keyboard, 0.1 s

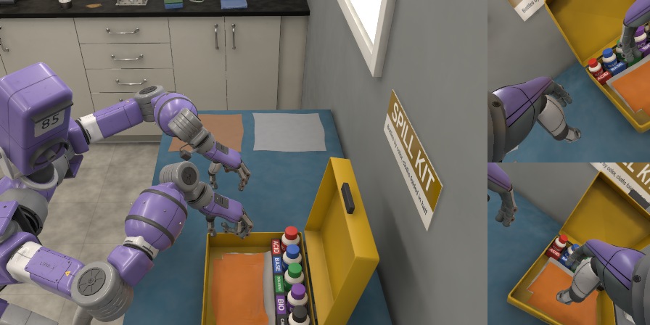R -43 890 844, 0 100 0, 100 0 2, 57, tips 15 11 125, 24 83 125, 6 83 125, -10 40 66. L -48 892 1027, 1 100 0, -100 1 -2, 57, tips 15 -11 124, 24 -82 126, 6 -83 125, -10 -40 66. Base. Camera 1838, 0 62 78, 100 0 0

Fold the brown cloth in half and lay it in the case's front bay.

B 0 15 0.0
